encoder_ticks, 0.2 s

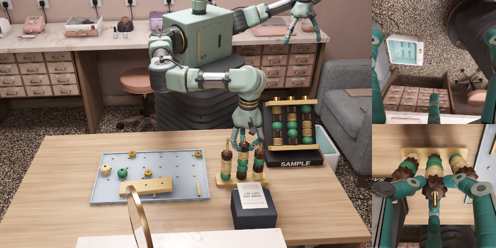R joints 95 39 -89 76 -126 116 -25, 585 -278 160, 0 0 -100, -92 -40 0, 29, tips 0 -21 146, 20 11 146, -20 12 146. L joints 120 58 -81 118 -115 145 -80, 351 286 339, 0 0 -100, 0 -100 0, 142, tips 0 82 147, 71 -41 147, -71 -41 147. Torso joints 324. Base. Camera 1208 -1007 859, -66 52 -54, 62 78 -2
3128,2491,1036,2917,611,3370,1764,29,0,-21,146,20,11,146,-20,12,146,3415,2708,1127,3395,736,3695,1141,142,0,82,147,71,-41,147,-71,-41,147,324,0,0,2048

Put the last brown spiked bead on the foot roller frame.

3130,2492,1035,2918,611,3373,1763,15,0,-20,146,19,11,146,-19,12,146,3415,2708,1127,3395,736,3695,1141,142,0,82,147,71,-41,147,-71,-41,147,324,0,0,2048
